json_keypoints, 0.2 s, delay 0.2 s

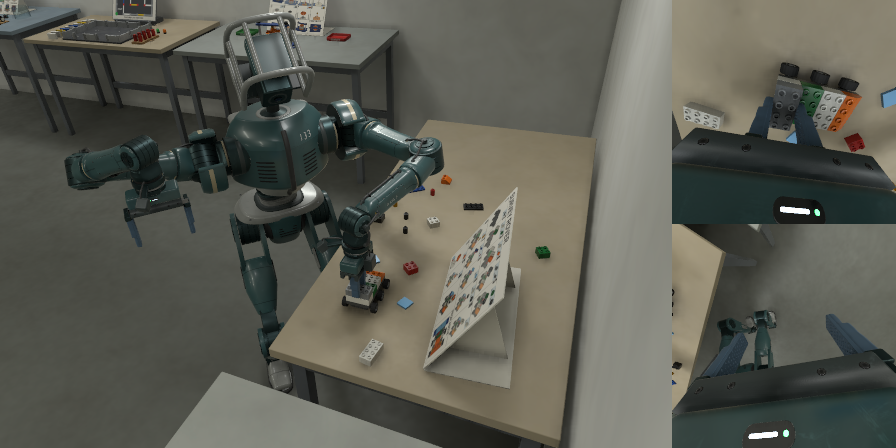R 369 -361 306, 0 0 -100, 0 -100 0, 110. L 484 60 71, 0 0 -100, -73 69 0, 30. Base. Camera 1444 -289 996, -78 25 -58, 35 93 -7
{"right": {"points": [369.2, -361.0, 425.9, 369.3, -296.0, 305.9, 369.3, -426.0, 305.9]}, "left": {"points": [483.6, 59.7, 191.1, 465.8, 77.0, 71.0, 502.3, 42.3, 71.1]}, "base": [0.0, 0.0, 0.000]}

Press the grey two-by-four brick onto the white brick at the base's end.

{"right": {"points": [369.5, -361.0, 425.6, 369.5, -296.0, 305.7, 369.5, -426.0, 305.6]}, "left": {"points": [483.6, 59.8, 190.1, 461.4, 81.2, 70.0, 506.6, 38.3, 70.1]}}
